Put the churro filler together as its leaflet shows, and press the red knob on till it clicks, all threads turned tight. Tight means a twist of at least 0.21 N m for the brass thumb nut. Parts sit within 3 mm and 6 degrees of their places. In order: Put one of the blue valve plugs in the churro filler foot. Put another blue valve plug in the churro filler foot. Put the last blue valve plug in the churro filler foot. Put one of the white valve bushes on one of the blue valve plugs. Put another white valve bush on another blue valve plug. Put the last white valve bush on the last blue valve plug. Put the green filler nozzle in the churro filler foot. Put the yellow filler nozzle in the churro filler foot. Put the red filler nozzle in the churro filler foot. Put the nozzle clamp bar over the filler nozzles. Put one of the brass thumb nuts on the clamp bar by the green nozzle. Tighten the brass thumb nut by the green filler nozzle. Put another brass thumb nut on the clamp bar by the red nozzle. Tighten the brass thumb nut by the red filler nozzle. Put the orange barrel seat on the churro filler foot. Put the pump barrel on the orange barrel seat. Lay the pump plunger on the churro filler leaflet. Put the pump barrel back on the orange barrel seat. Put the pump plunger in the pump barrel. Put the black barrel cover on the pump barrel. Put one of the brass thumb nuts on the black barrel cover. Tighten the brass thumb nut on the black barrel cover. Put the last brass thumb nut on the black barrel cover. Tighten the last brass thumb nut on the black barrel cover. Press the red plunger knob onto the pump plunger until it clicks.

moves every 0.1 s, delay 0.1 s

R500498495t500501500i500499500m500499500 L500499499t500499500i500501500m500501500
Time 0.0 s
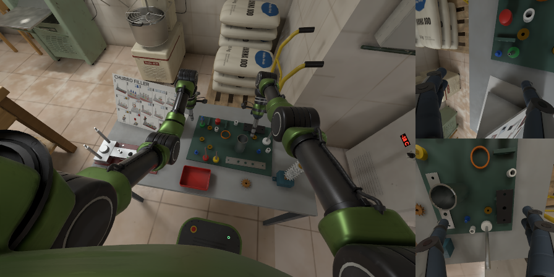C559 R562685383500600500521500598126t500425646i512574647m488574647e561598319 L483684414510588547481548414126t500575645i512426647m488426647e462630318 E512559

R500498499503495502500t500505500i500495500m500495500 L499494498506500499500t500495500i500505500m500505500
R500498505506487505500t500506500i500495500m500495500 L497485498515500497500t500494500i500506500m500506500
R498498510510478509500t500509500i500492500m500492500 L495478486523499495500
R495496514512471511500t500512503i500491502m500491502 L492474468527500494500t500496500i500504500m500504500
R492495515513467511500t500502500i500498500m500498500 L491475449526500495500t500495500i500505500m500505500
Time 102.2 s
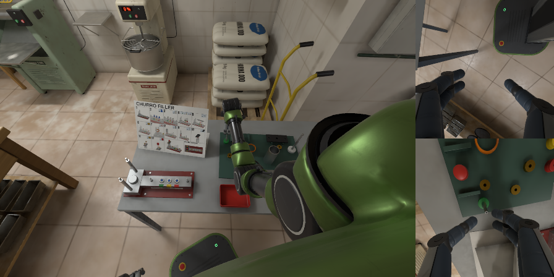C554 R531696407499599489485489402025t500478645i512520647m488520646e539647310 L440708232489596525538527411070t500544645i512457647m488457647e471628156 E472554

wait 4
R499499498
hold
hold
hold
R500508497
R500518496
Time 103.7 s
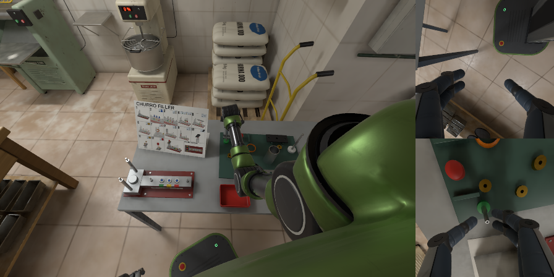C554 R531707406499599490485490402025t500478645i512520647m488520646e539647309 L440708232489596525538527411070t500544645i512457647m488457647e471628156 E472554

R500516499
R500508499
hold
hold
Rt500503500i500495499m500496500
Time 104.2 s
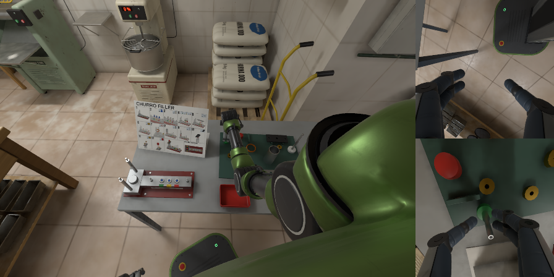C554 R531714406499599490485490402025t500478645i512520647m488520646e539647309 L440708232489596525538527411070t500544645i512457647m488457647e471628156 E472554

Rt500504500i500494499
Rt500504500i500494499m500495500
Rt500504500i500495500m500495500
Rt500504500i500496500m500495500
Rt500504500i500496500m500495500
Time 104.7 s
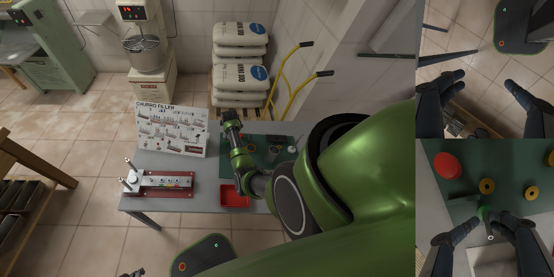C554 R531714406499599490485490402015t500483645i512514646m488515646e539647309 L440708232489596525538527411070t500544645i512457647m488457647e471628156 E472554

Rt500504500i500495500m500495500
Rt500504500i500495500m500495500
Rt500499500i500501500m500495500
Rt500499500i500501500m500495500
Rt500503499i500496499m500499499
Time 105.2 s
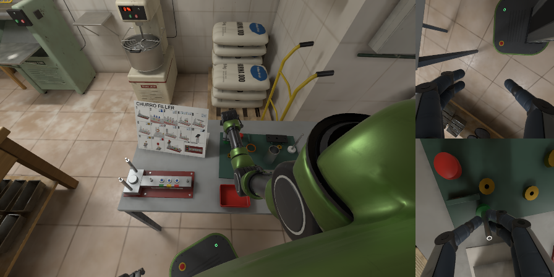C554 R531714406499599490485490402006t500487646i512511647m488508647e539647309 L440708232489596525538527411070t500544645i512457647m488457647e471628156 E472554

Rt500508498i500493498m500497498
Rt500510496i500491497m500496497
hold
Ri500490496m500497499
Rt500505498i500491496m500500501
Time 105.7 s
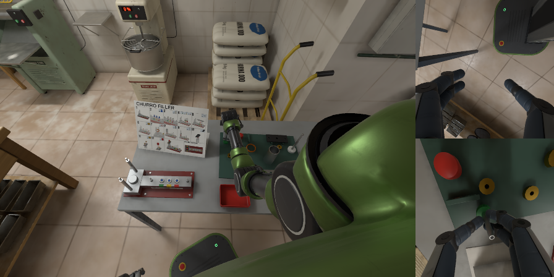C554 R531714406499599490485490402000t500490644i512510647m488504644e539647309 L440708232489596525538527411070t500544645i512457647m488457647e471628156 E472554

hold
hold
R500495499
R499489498
R493485490501502500500
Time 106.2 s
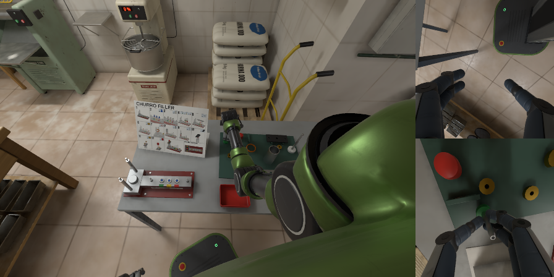C554 R531714406499599490485490402000t500490644i512510647m488503645e539647309 L440708232489596525538527411070t500544645i512457647m488457647e471628156 E472554

R485483480500504500500
R474480466499508500500
R464476455498511499500
R456474446497513499500
R450473441496514498500t500506498i500490496m500499499
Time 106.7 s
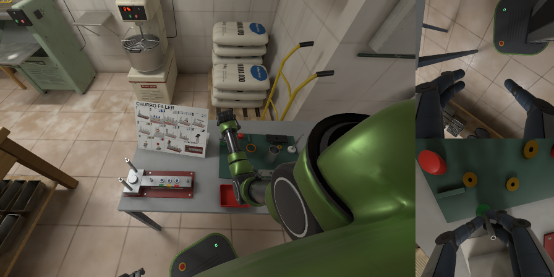C554 R524707398498599490478489403000t500490644i512510647m488503645e537650302 L440708232489596525538527411070t500544645i512457647m488457647e471628156 E472554

R446474439495512498500t500507498i500489496
R443476439495510498500t500508497i500488495m500498499
R440479441496506498500
R437483443497501498500
R434487445497496498500i500487495
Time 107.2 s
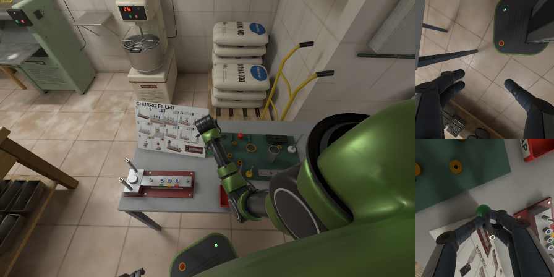C554 R503697376499599485464486408000t500490645i512510647m488502644e533653291 L440708232489596525538527411070t500544645i512457647m488457647e471628156 E472554

R431490447498492499500
R428493450498488499500
R426497453499486500500
R425501457499484500500
R426505461500484501500
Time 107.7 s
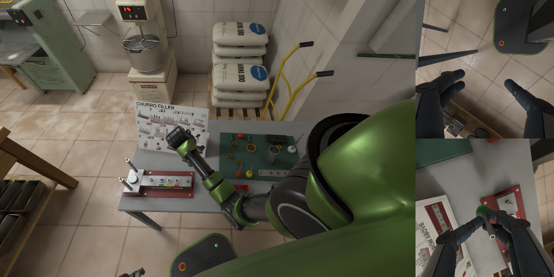C554 R476694356503599484473485405000t500490645i512510647m488502644e527653287 L440708232489596525538527411070t500544645i512457647m488457647e471628156 E472554

R430507466500486501500
R437508470500488502500
R446507475501490502500i500487494m500500501
R455507479501492503500
R469509485501495503500
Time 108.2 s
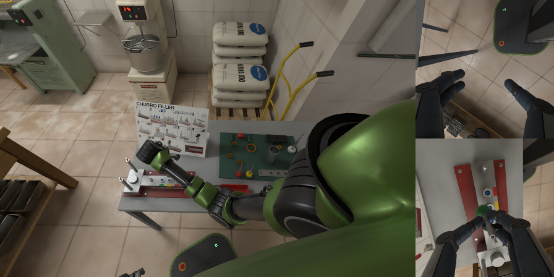C554 R449696343505599485491485402000t500490645i512510647m488502645e516650287 L440709232489596525538527411070t500544645i512457647m488457647e472628156 E472554

R480510490501497503500
R491508495
hold
hold
hold
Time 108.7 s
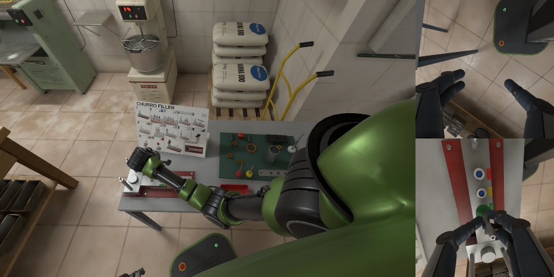C554 R441700339504599486496486401000t500490645i512510647m488502645e513649287 L440709232489596525538527411070t500544645i512457647m488457647e472628156 E472554

hold
hold
hold
R502500500
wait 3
R501505500500500499500
R500510500499500498500
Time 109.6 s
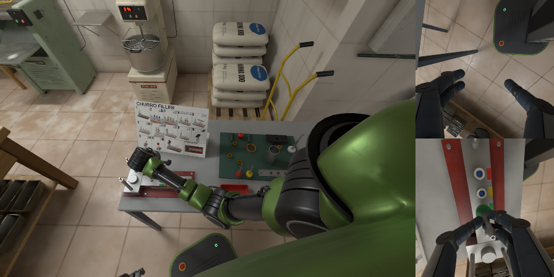C554 R441700339503599486496486401000t500490645i512510647m488502645e513649287 L440709232489596525538527411070t500544645i512457647m488457647e472628156 E472554

R500513500
R500512500
R500510500
R501509499
hold
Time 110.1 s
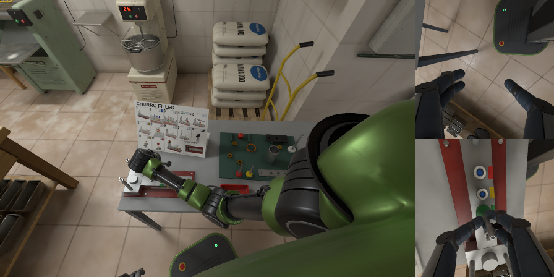C554 R441704339505599485496485401000t500490645i512510647m488502645e512649287 L440709232489596525538527411070t500544645i512457647m488457647e472628156 E472554

R501503499
hold
hold
Rt500506498i500490496
Rt500502500i500496499
Rt500499500i500501500m500501500
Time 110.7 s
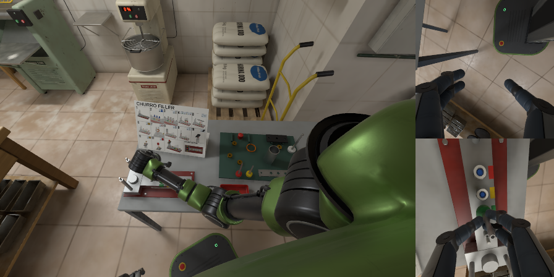C554 R440705339505599485496485401000t500490645i512510647m488502645e512649287 L440709232489596525538527411070t500544645i512457647m488457647e471628156 E472554

Rt500498500i500502500m500503500
Rt500497499i500503499m500504500
Rt500496500i500504500m500506501
Rt500491500i500508499m500516501
Rt500494501i500507500m500517501
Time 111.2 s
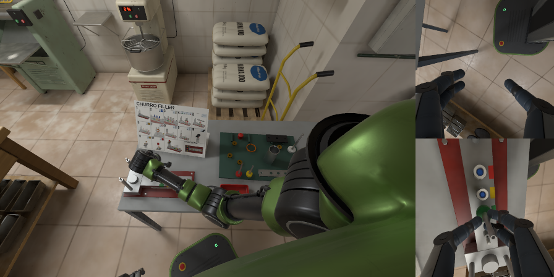C554 R441706339505599485496485401006t500486644i512514647m488505645e512649287 L440709232489596525538527411070t500544645i512457647m488457647e472628156 E472554

Ri500504500m500510501
Ri500501500
hold
hold
R501495500
R501489500
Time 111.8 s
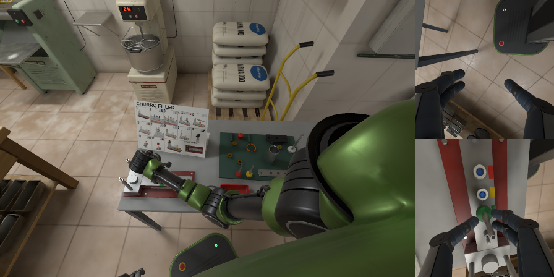C554 R441706339505599485496485401022t500480645i512519647m488520646e512649287 L440708232489596525538527411070t500544645i512457647m488457647e472628156 E472554

R501479500
R502469500
R508459501500502500500
R518452504500504500500
R537454509500509500500
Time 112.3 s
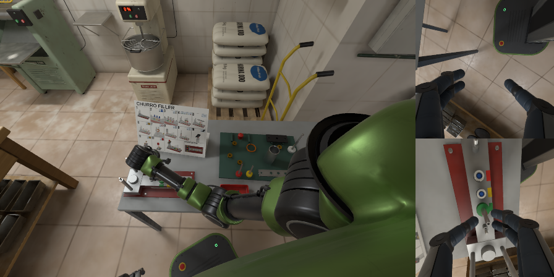C554 R442696340505599485495486401022t500480645i512519647m488520646e512649287 L440709232489596525538527411070t500544645i512457647m488457647e472628156 E472554

R556459513501513501500
R571466516502518502500
R578471517503522504500t500499500
R581475517504525504500
R582478516505527504500
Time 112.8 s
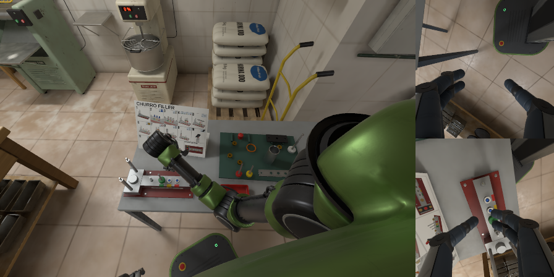C554 R464681345498599487475487404022t500480645i512519647m488520646e522652285 L440708232489596525538527411070t500544645i512457647m488457647e472628156 E472554

R583482514505530503500
R584485512504532503500t500499500i500501500
R585490510503534502500
R585494509503536501500
R586499507502537500500
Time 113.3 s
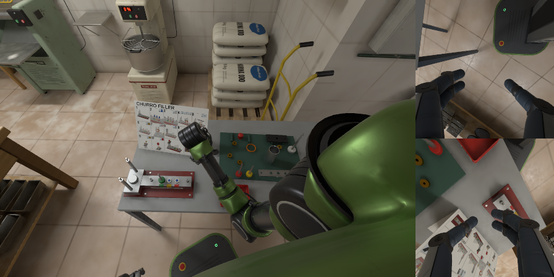C554 R496674350490599495439490421024t500479645i512520647m488519646e536656278 L440708232489596525538527411070t500544645i512457647m488457647e471628156 E472554

R585502505501538500500
R585507503501538500500
R585511501500537499500
R583515499499535499500
R580518498499533498500m500501500
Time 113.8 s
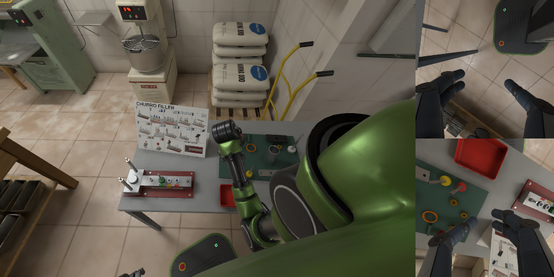C554 R529676352488599502409490460024t500479645i512520647m488519646e543656271 L440708232489596525538527411070t500544645i512457647m488457647e471628156 E472554

R573520497498529498500
R565522497498525498500
R554523498497520499500
R542524499496515499500
R528523499496510500500
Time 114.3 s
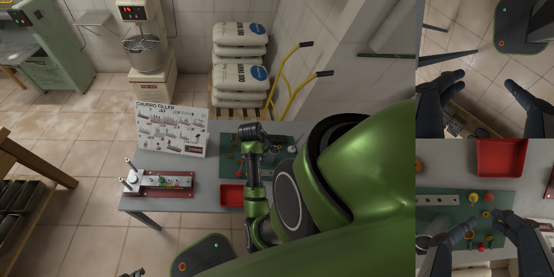C554 R555684351490599503401490495025t500479645i512520647m488520647e543656268 L440708232489596525538527411070t500544645i512457647m488457647e471628156 E472554

R515520500497506500500
R507514500
hold
hold
hold
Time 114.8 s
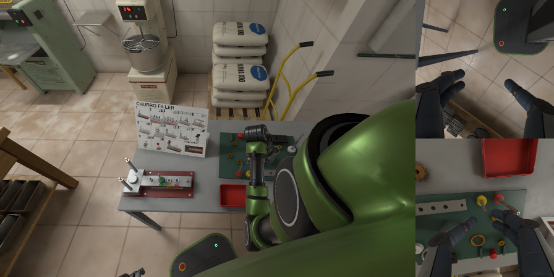C554 R560690351489599501401489502025t500479645i512520647m488520647e543656268 L440708232489596525538527411070t500544645i512457647m488457647e471628156 E472554

hold
hold
hold
R499500500
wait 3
R499509499
R499519499
R500530499
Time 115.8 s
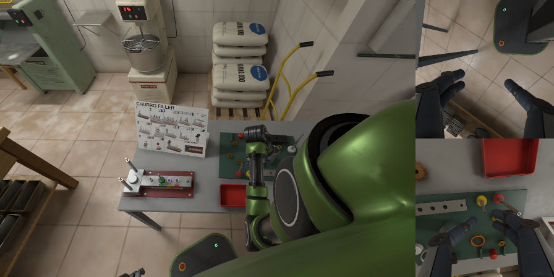C554 R560691351490599501401490502025t500479645i512520647m488520647e543656268 L440708232489596525538527411070t500544645i512457647m488457647e471628156 E472554

R501536500
R501541500
R501542499
R500538499
R500532499
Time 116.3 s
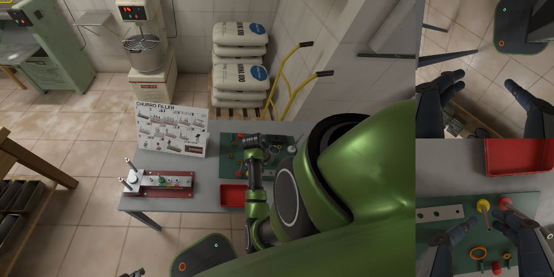C554 R560706351490599500401490502025t500479645i512520647m488520647e543656266 L440708232489596525538527411070t500544645i512457647m488457647e471628156 E472554

R500522500
R500515500
hold
hold
hold
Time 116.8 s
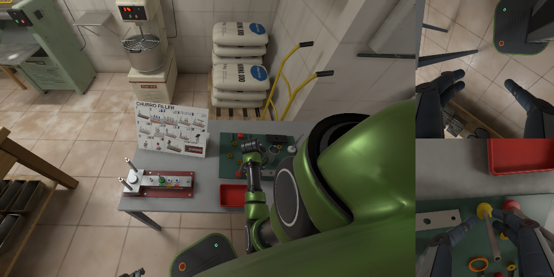C554 R560714351490599500401490502025t500479645i512520647m488520647e543656265 L440708232489596525538527411070t500544645i512457647m488457647e471628156 E472554

Rt500504500i500496500m500496500
Rt500505500i500495500m500495500
Rt500505500i500495500m500495500
Rt500505500i500495500m500495500
Rt500505500i500495500m500495500
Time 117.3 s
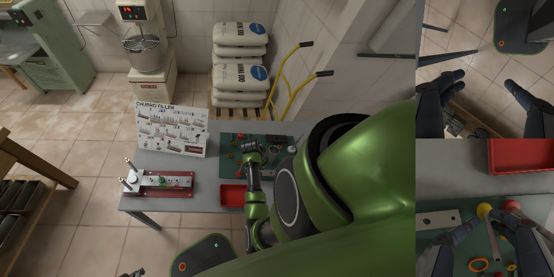C554 R560714351490599501401490502015t500484645i512515647m488516647e543656265 L440708232489596525538527411070t500544645i512457647m488457647e471628156 E472554

Rt500505500i500495500m500495500
Rt500505500i500495500m500495500
Rt500501500i500499500m500495500
Rt500499500i500500499m500495500
Rm500495500
